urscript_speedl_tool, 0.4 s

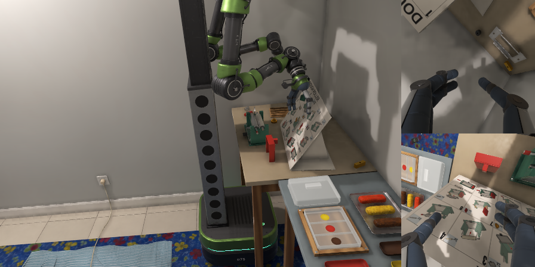R 369 620 1198, -3 97 -25, -36 23 90, 98, tips 0 -58 145, 12 57 147, -12 57 147. L 487 594 1602, 75 62 -25, -26 62 74, 37, tips 0 28 145, 12 -26 147, -12 -26 146. Base. Camera 1659, -6 50 86, 99 12 0

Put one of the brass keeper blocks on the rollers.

speedl(in_tool([-0.160, -0.088, -0.145, 0.36, 0.07, -0.24]), a=5) # right
rq_move(56) # right
set_thumb([0.000, 0.000, 0.000]) # right
set_index([0.000, 0.000, 0.000]) # right
set_middle([0.000, 0.000, 0.000]) # right
speedl(in_tool([0.000, 0.000, 0.001, 0.00, 0.00, 0.00]), a=5) # left
rq_move(181) # left
set_thumb([0.000, 0.000, 0.000]) # left
set_index([0.000, 0.000, 0.000]) # left
set_middle([0.000, 0.000, 0.000]) # left
set_base([0.000, 0.000, 0.000])
